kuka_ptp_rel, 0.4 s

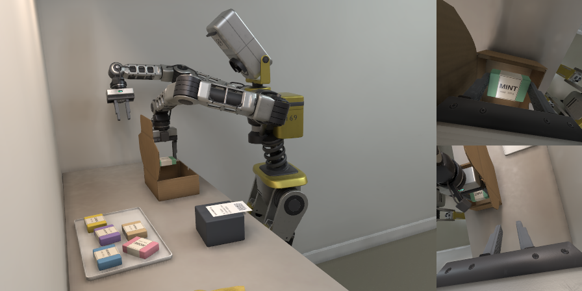R joints 115 23 -120 42 -36 94 -86, 571 -186 1145, -9 41 -91, 98 20 -1, 30. L joints 108 1 -111 84 -69 72 -2, 421 -55 986, 0 0 -100, -98 -21 0, 79. Torso joints 438. Base. Camera 463 1403 1371, -18 -96 -23, -98 19 -4

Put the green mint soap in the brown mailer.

R: PTP_REL {A1 -0.03, A2 0.05, A3 -0.01, A4 0.11, A5 -0.01, A6 -0.10, A7 0.00}
L: PTP_REL {A1 -4.53, A2 -1.62, A3 -5.00, A4 -0.54, A5 -3.23, A6 -5.98, A7 0.93}
L: GRIP(69.4)
